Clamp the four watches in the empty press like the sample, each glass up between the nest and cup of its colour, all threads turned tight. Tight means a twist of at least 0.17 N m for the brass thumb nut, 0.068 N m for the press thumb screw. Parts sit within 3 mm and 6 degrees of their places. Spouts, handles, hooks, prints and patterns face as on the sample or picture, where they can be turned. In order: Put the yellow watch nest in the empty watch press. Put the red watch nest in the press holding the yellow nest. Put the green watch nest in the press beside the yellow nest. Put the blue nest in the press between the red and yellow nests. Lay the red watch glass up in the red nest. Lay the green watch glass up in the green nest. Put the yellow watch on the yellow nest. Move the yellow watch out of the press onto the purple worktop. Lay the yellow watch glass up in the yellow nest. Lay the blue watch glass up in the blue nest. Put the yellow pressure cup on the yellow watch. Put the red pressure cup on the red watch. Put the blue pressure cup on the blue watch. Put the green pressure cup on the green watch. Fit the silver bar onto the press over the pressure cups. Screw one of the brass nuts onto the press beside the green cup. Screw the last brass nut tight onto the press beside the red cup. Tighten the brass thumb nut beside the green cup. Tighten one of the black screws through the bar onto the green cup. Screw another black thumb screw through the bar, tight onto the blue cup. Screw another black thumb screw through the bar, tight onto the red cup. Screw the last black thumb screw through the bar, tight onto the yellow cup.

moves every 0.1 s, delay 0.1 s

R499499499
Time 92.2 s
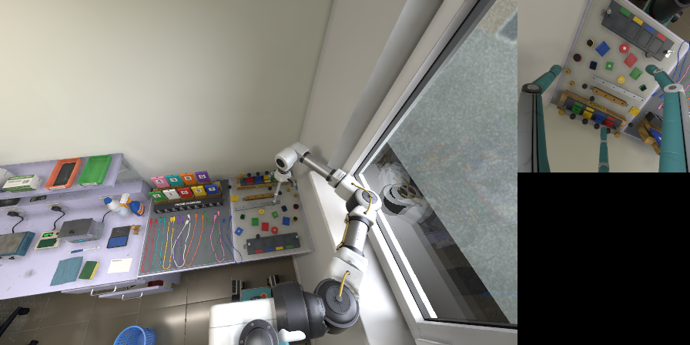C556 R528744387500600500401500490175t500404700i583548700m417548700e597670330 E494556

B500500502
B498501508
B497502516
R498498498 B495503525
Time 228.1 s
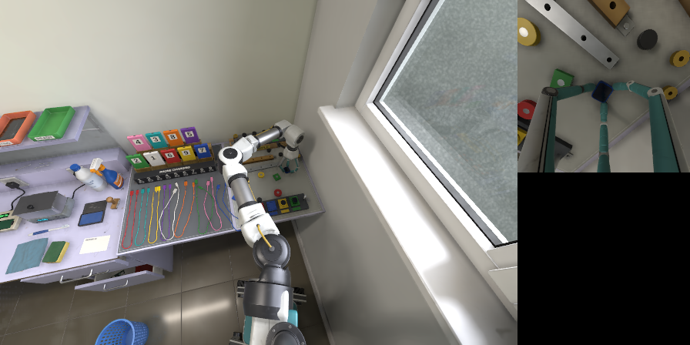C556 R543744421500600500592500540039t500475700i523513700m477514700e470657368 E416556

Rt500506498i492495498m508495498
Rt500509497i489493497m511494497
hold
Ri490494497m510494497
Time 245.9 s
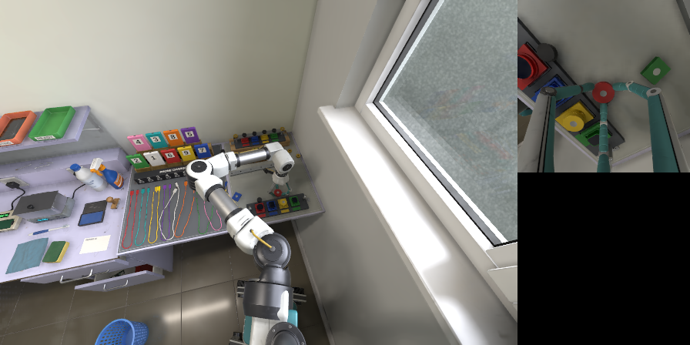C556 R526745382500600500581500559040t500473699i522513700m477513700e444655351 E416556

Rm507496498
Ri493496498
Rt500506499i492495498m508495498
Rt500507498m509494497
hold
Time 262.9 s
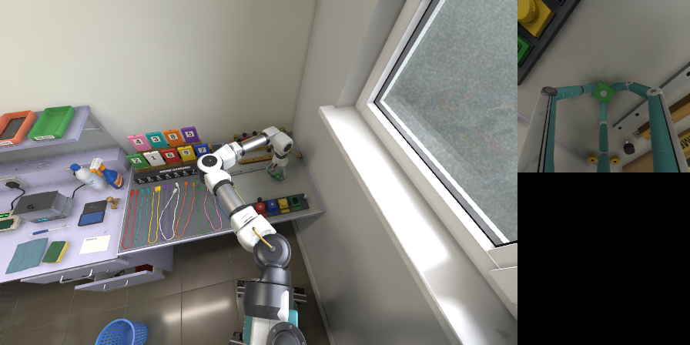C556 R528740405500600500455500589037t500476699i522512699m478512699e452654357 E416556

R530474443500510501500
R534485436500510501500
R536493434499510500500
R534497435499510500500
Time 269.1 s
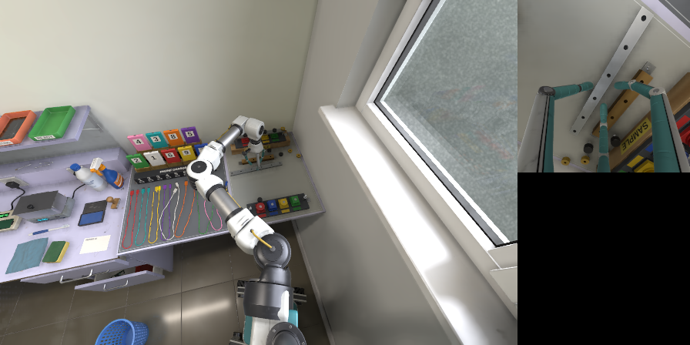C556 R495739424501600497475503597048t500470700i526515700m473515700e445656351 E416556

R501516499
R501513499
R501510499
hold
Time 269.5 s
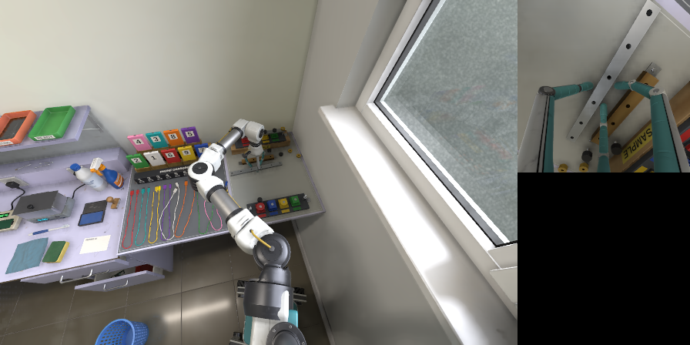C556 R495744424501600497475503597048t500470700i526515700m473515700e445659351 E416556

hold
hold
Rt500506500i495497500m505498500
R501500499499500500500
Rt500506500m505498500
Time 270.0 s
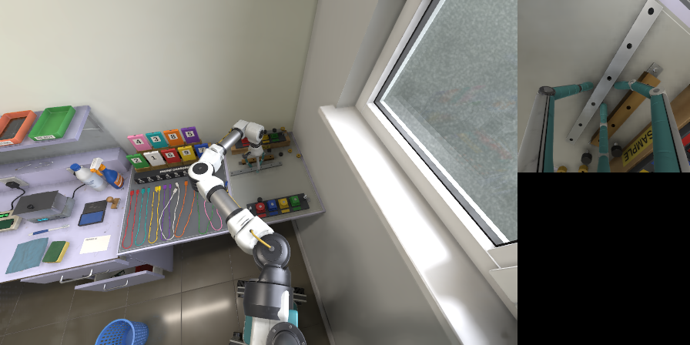C556 R495744424501600497474503597044t500473700i525514700m475514700e445659352 E416556

Rt500506500i496497500m504497500
Rt500501500i496497500m504497500
Ri496497500m504497500
Ri495497500m500499500
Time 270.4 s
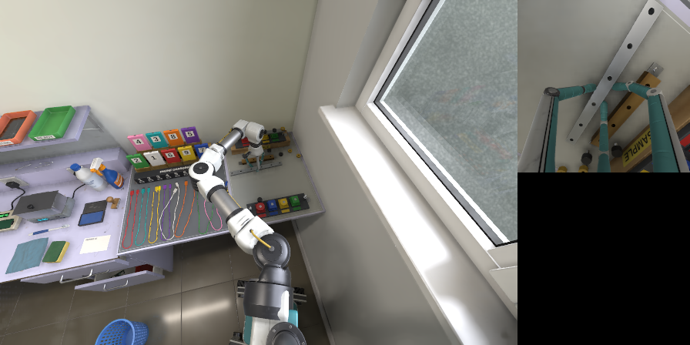C556 R495744425501600497475503597036t500475700i521512700m479512700e446659352 E416556

hold
Ri495497500
Ri495497500
Ri495497500
Ri494497500
Ri494496499
hold
Ri494496499
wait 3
Ri495496500
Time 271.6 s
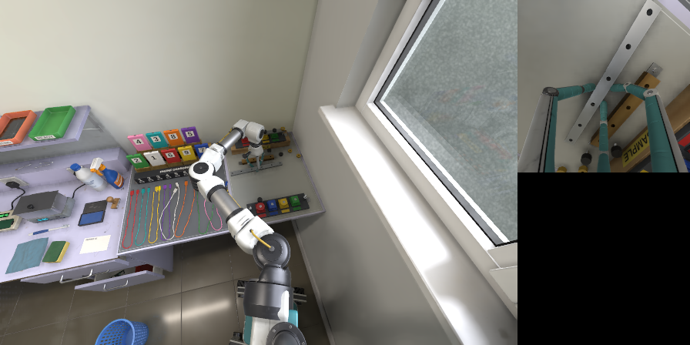C556 R495744425500600497474503597034t500475700i518511700m479512700e446659352 E416556

hold
Rt500504499i496497499m503498499
Rt500509497i490494496m510495497
Rt500514496i484490494m515492495
Rt500514495i483489493m514491495
Rt500514496i484489494m510491496
hold
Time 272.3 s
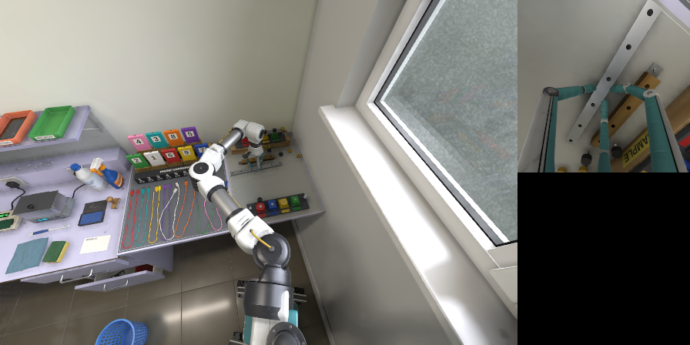C556 R495744424501600496474504597027t500477699i515510699m485510698e446659352 E416556

Rt500513497i486488495
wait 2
Rt500512497i488488495m507491497
hold
Ri489488496m506492498
Rt500512497i490489496
R501497498t500511497m505492498
R501495498
R501490498
R501485499i491489496
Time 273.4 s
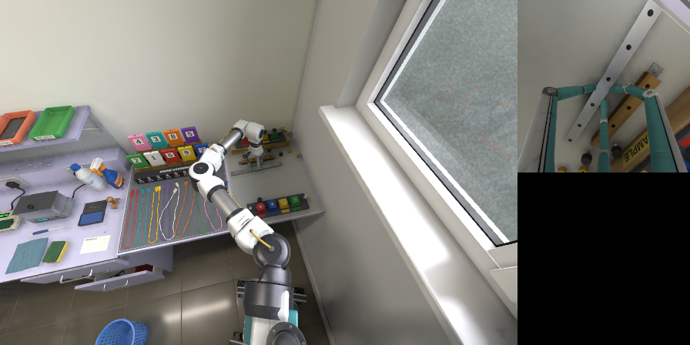C556 R495744424501600496474504597027t500476699i514510699m484509698e445659352 E416556

R501482499
R501481499
R501484498i492488496m505494498
R501487498
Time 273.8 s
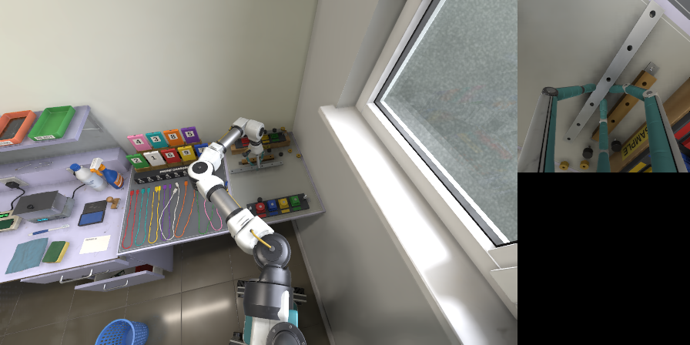C556 R495739424501600496474504597027t500476699i514510699m483509698e445657351 E416556

R501491498
Ri493488496e504497503
hold
hold
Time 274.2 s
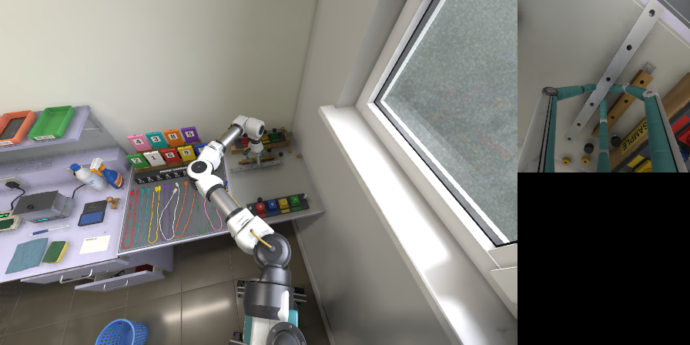C556 R495737424501600496474504597028t500476699i515509699m483509698e445655351 E416556

hold
hold
R501495497
R503491493
R507482484
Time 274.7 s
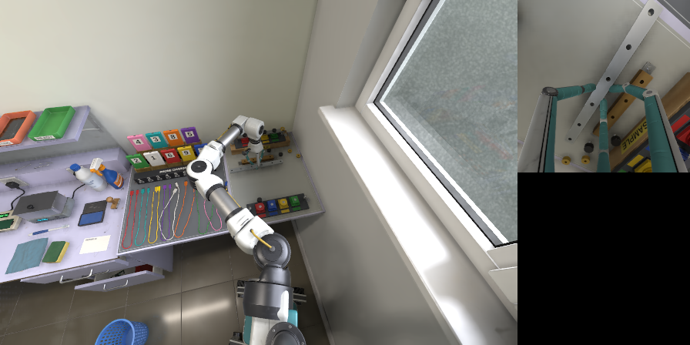C556 R495737424501600496475504597028t500476699i515509699m483509698e444655351 E416556

R512475475m504493498
R517468465
R520466458
R522466453499501499500
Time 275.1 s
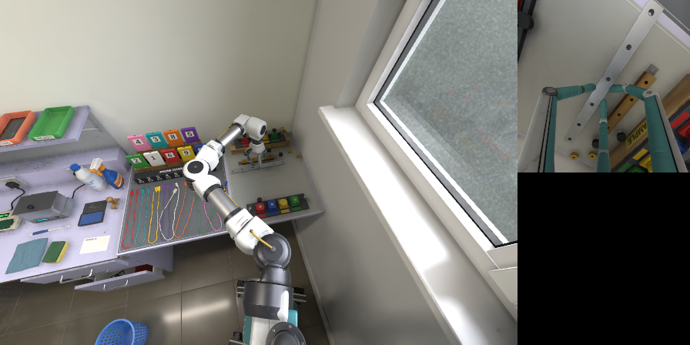C556 R499730416501600497474503597028t500476699i515509699m483509698e441651348 E416556

R522470451
R523478450e492491491
R523486451498501500500
R524492451
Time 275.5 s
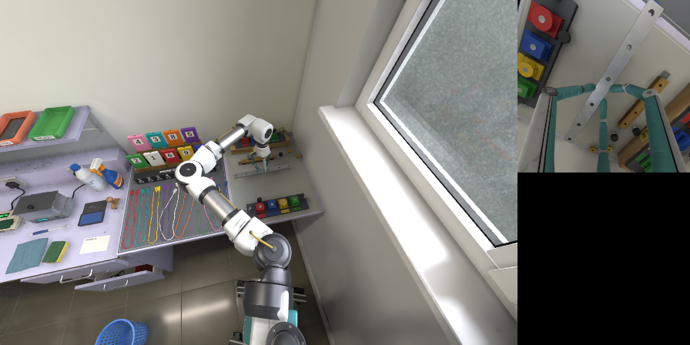C556 R506722402501600496475504597028t500476699i515509699m483509698e437648344 E416556

R523496451
R523497451
R523498450499501499500
R523498451
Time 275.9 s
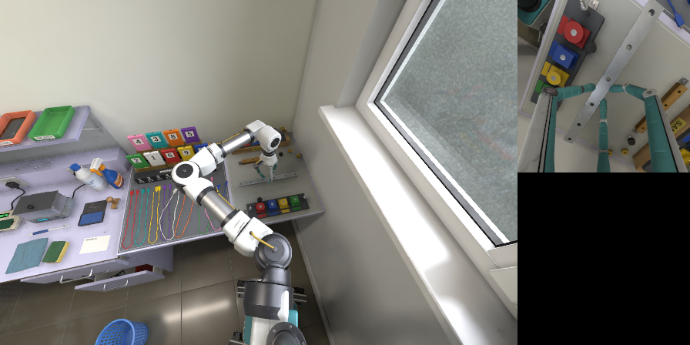C556 R513721387501600495476505597028t500476699i515509699m483509698e436647342 E416556

R523499451i493489497m503493498
R522498452
R521499455498501500500
R518500463
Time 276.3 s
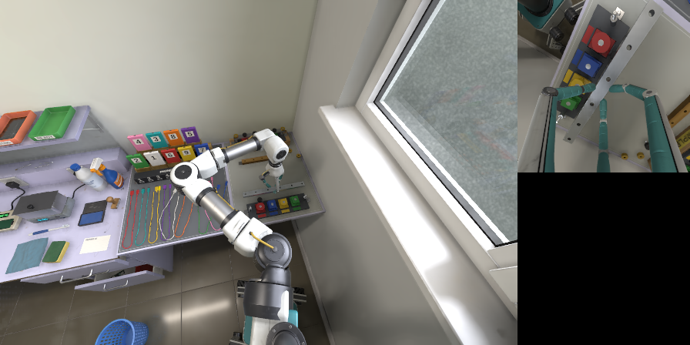C556 R520721372502600495477505597028t500476699i515509699m483509698e436647342 E416556

R513502472
R508504483
R504504491
hold
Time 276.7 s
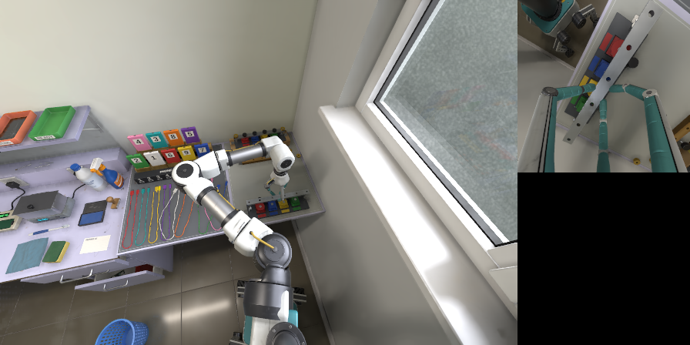C556 R523722364501600494477506597028t500476699i515509699m483509698e437647343 E416556

R502501498500500499500
hold
hold
hold
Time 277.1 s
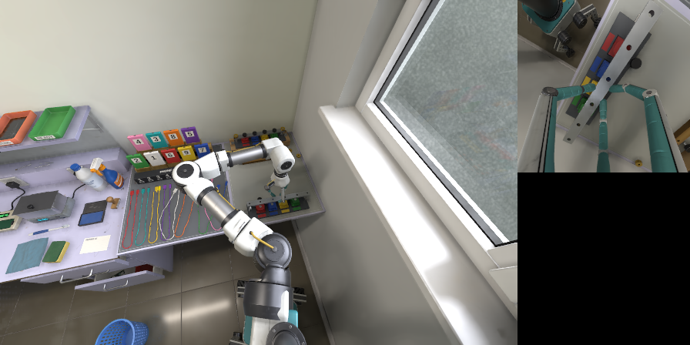C556 R524723364502600494477507597028t500476699i515509699m483509698e437648343 E416556

R501498499501500501500
R501497499501499501500
R501497499502499502500
hold
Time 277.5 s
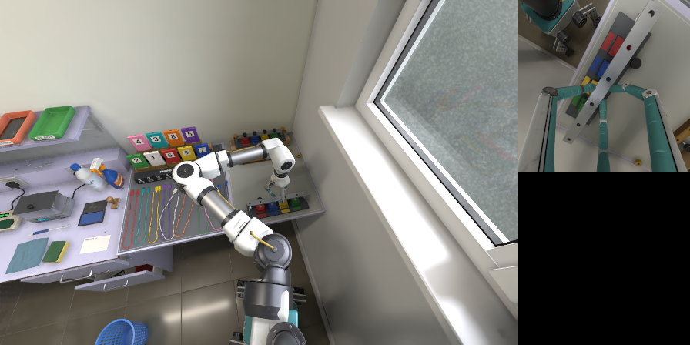C556 R524723364502600495477506597028t500476699i515509699m483509698e437647343 E416556

hold
hold
hold
R500502498501500500500
R500507498
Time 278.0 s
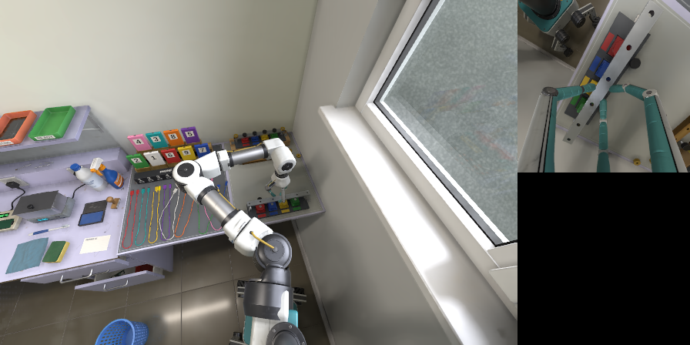C556 R524723364501600495477505597028t500476699i515509699m483509698e437647344 E416556

R500510498
R501510498
R501507498
R501505498
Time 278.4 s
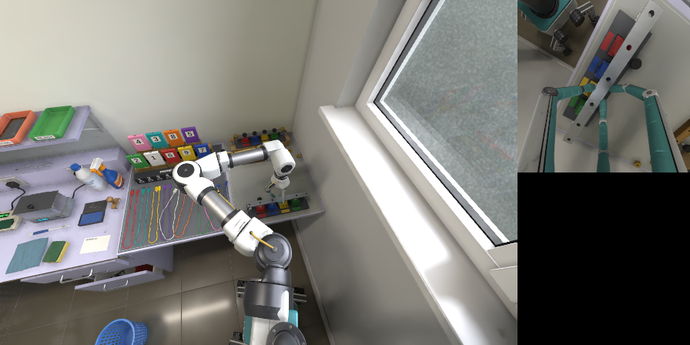C556 R524726364501600496476504597028t500476699i515509699m483509698e437648344 E416556

R501503499
R501503499501499500500
R501502499
R501502499
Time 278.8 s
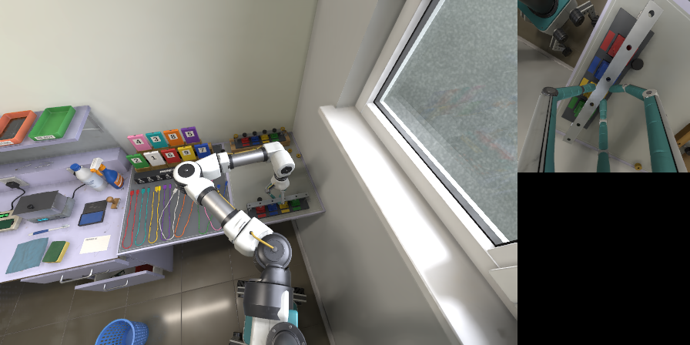C556 R524728364501600497476504597028t500476699i515509699m483509698e437648344 E416556

R501501499
hold
hold
hold
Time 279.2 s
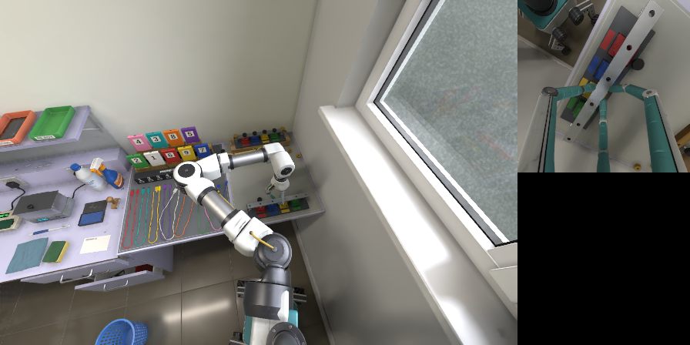C556 R524728364501600497476503597028t500476699i515509699m483509698e437649344 E416556

R501502499
R501506499
R501508499
R501508499501500501500i492489496m502493498
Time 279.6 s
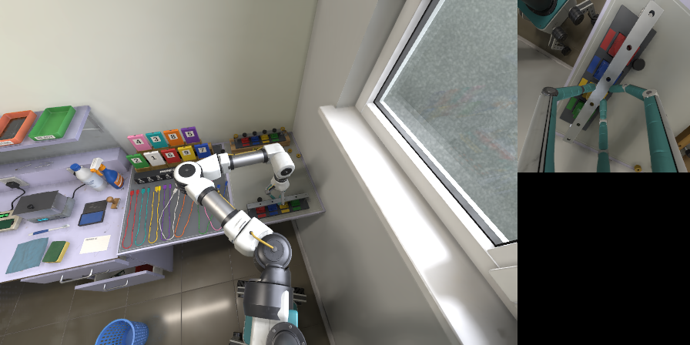C556 R524730364501600497476503597028t500476699i515509699m483509698e437649344 E416556

R501507499
R501506498
R501504498
R501503499t500509498i494492497m502495499
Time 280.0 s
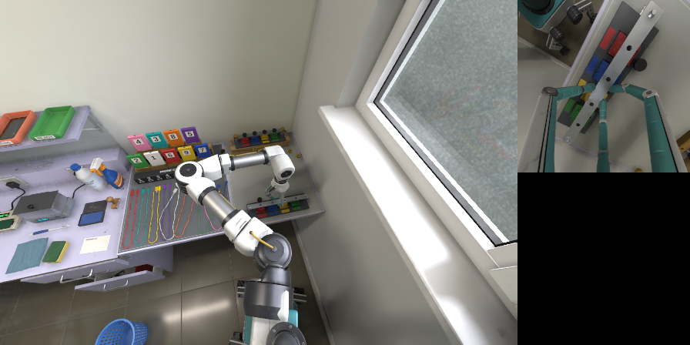C556 R524733364500600498476502597028t500476699i515509699m482508698e438650344 E416556

Rt500503499i498497499m501498499
R501500499t500499500i501500500m499500500
Rt500499500i501501500m499501500
Rt500499500i502501500m498501500
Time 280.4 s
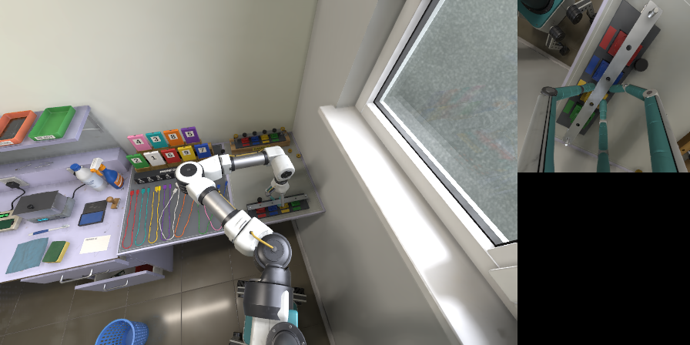C556 R524734364500600498476502597031t500474699i516510699m482509698e438650345 E416556

Rt500498500i502501500m497501500
Rt500496500i504501500m496501500
Rt500497500i503501500m497501500
Rt500500499i504502500m498502500
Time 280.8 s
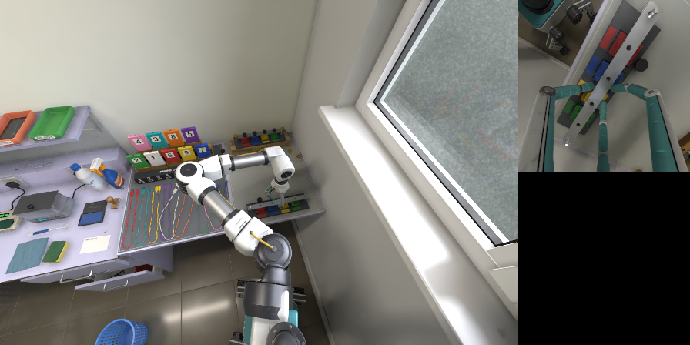C556 R524733364500600498476502597038t500470700i519512699m478511698e438650345 E416556

Rt500502500i505502500m498502501
Ri504502500m498502501
Rm498502501
hold
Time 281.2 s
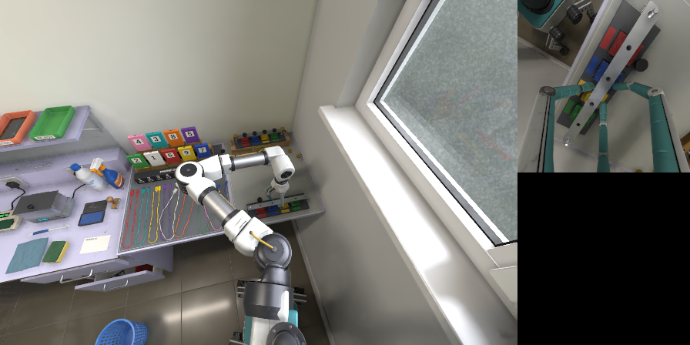C556 R524733364500600498476502597043t500472699i524514699m476514699e438650345 E416556

hold
R501494499
R501489499
R501485500
R503484504500499500500t500503500i498498500m503499500
R509488516500496499500t500504499i495497499m505498499
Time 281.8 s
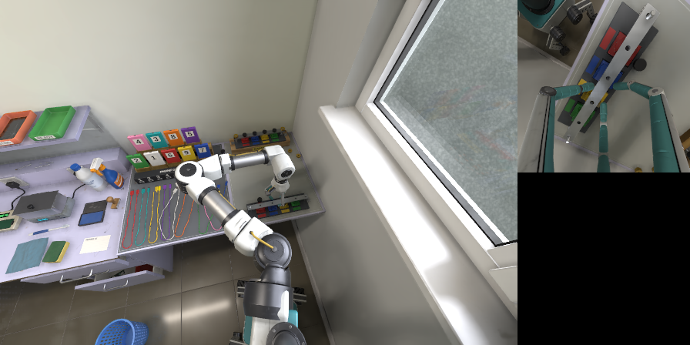C556 R524731364500600498476502597043t500472699i524514699m476514699e438649345 E416556

R516492531501493499500t500502500i498499500m502499500
R524496549501491498500t500503499i496498499m504498499
R530498563501489497500t500500501i501501501m499500501
R534499572501488496500
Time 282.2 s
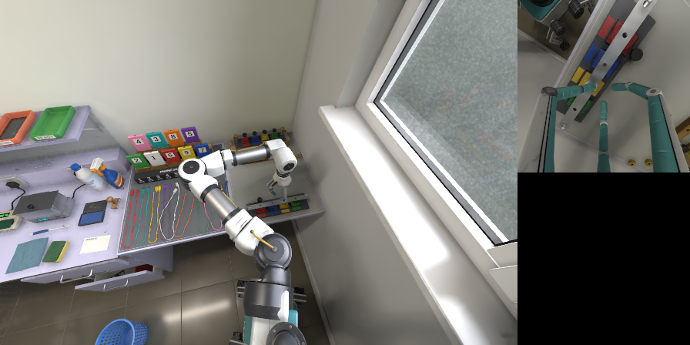C556 R529728374501600498469502595034t500476699i520512699m480512699e444649351 E416556

R536499576502488496500
R537499577502488496500i501500500
R537499578502488496500
R537499578502488496500
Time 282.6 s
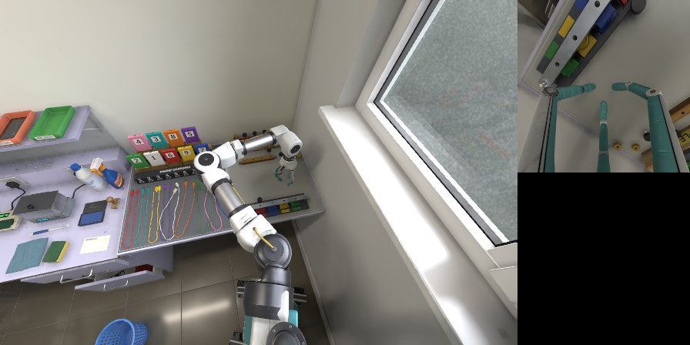C556 R539728398506600499457504590037t500475700i522513700m478512700e457652361 E416556

R537499578502488496500
R537498578502488496500
R536498577502488496500
R535499574502488496500
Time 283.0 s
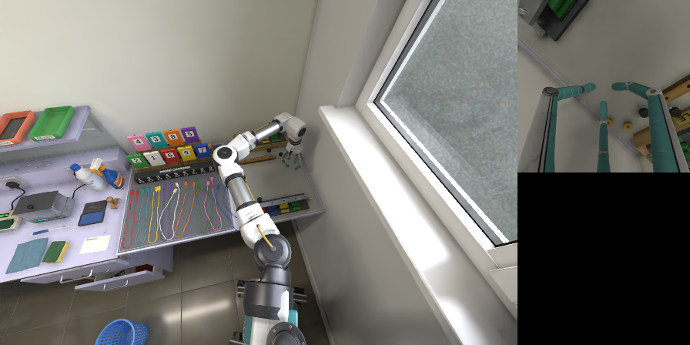C556 R551729423510600500446505584037t500475700i522512700m478512700e474654370 E416556

R532502567502489496500
R525511552502490497500
R518519536502492498500
R509521520
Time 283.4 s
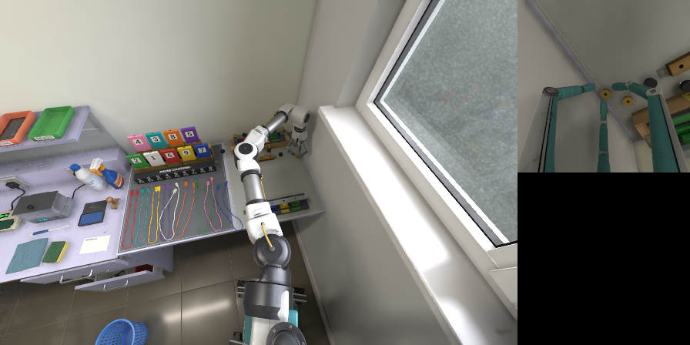C556 R560731443514599502437507577037t500475700i522512700m478512700e491656374 E416556

R504518509
R502511502
hold
hold
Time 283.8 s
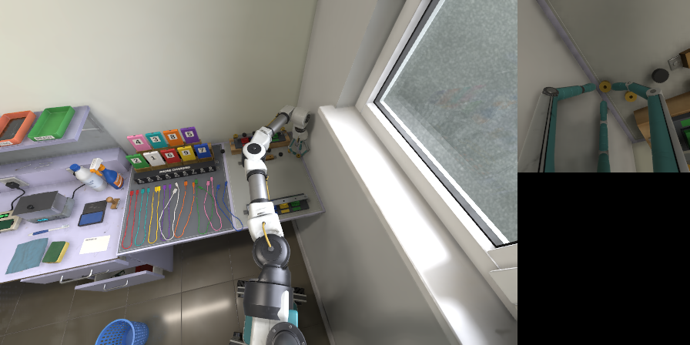C556 R562736447514599503434507575037t500475700i522512700m478512700e494658375 E416556

hold
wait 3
R500498497
hold
hold
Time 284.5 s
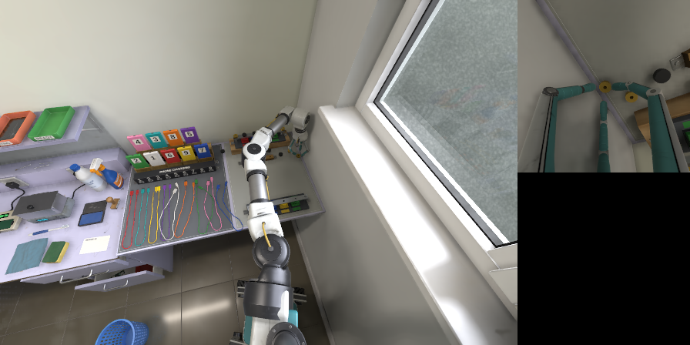C556 R562737447514599504434507575037t500475700i522512700m478512700e494658375 E416556

hold
hold
R501504498
R501510498
R501515498
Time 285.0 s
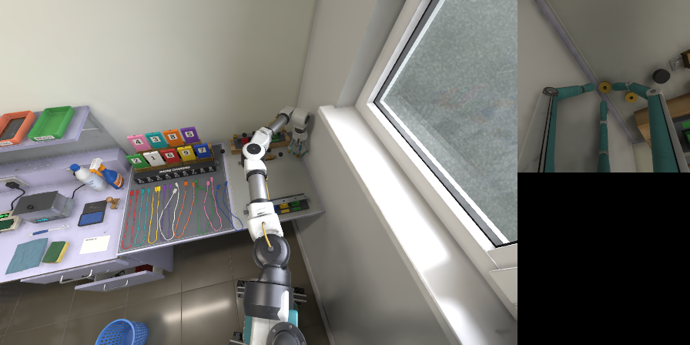C556 R562737447514599504434507575037t500475700i522512700m478512700e494658375 E416556

R501517498
R501514498
R501510498
R501506498
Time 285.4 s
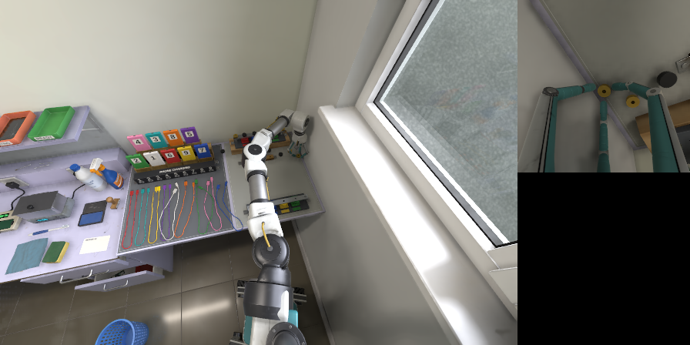C556 R562742447514599504434507575037t500475700i522512700m478512700e494659375 E416556

hold
hold
Rt500504499i498499500m503498499
Rt500506499i496498500m505497499
